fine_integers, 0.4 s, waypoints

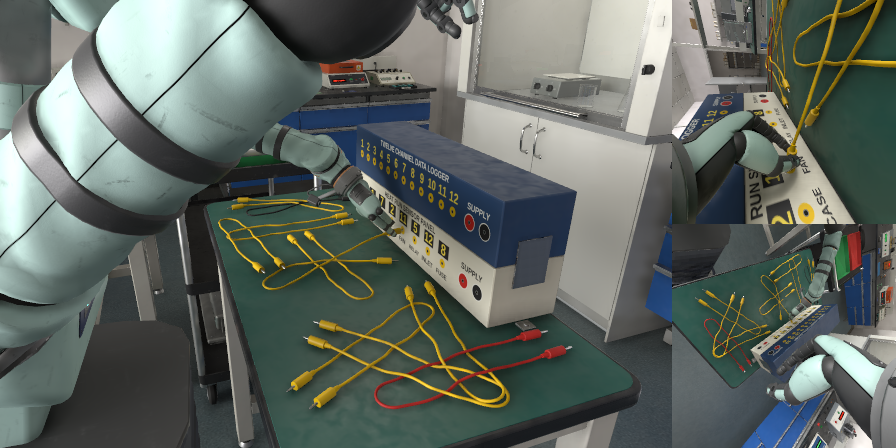R 499 -98 452, 46 -39 -80, 0 90 -44, 8, tips 13 25 105, 13 54 105, 6 37 63. L 596 298 54, 66 1 -75, -8 100 -5, 2, tips 14 -30 105, 13 -50 106, 6 -38 52. Base. Camera 255 -554 458, 24 89 -39, 97 -26 -1
49907,-9827,45241,-1478,26087,-6005,797,1288,2450,10473,1265,5354,10549,552,3661,6286,59612,29814,5397,-1196,24216,-291,161,1400,-2990,10459,1336,-5004,10586,555,-3816,5228,0,0,0

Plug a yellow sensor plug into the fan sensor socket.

49957,-9800,45224,-1481,26089,-6008,773,1298,2453,10472,1297,5391,10584,549,3727,6234,59736,29900,5360,-1221,24213,-281,581,1400,-2730,10480,1309,-5166,10603,550,-3819,5279,1,1,0
